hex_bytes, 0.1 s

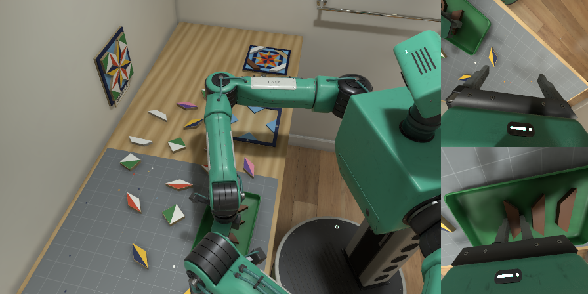R 5 954 480, 0 100 0, 26 0 96, 24. L -17 764 233, 0 100 0, 22 0 -97, 110. Base. Camera 975, 0 76 66, 100 1 0

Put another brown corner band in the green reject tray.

8007FE8068077FA80094B800800800800800800000800800800
